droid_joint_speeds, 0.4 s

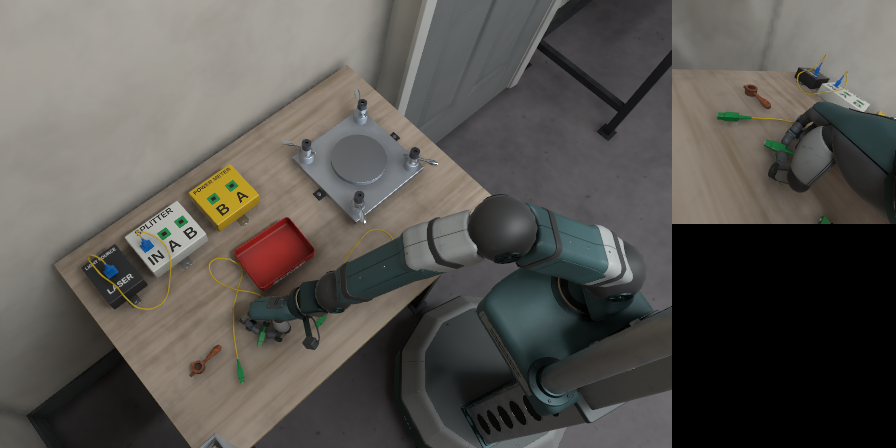R joints -67 47 98 -10 29, 290 613 0, -20 28 -94, 72 69 6, 5, tips 17 32 106, 18 60 108, 7 45 63. Torso joints 570. Base. Camera -10 668 1199, 35 -24 -91, -45 -89 6

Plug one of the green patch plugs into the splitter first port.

[0.00, 0.02, 0.00, -0.02, 0.13, 0.95, 0.000, 0.004, 0.000, 0.000, 0.004, 0.000, -0.001, -0.004, 0.019, 0.000, 0.000, 0.000, 0.000]
